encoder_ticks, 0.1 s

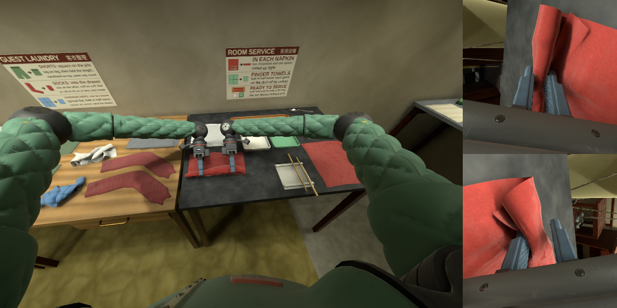R joints 75 32 -98 96 122 -99 -26, 605 -73 831, -79 1 -62, -62 0 79, 29. L joints 85 30 -112 95 129 -92 -33, 609 79 825, -78 2 -62, 62 -1 -78, 15. Torso joints 671. Base. Head -7 46. Camera 146 -10 1431, 68 -8 -72, -12 -99 0
2906,2416,937,3139,3439,925,1756,29,3020,2387,773,3130,3513,1002,1673,15,671,0,0,2048,1969,2569

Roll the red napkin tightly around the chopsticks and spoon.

2906,2416,937,3142,3440,925,1758,29,3018,2389,776,3130,3514,1002,1669,12,671,0,0,2048,1968,2569
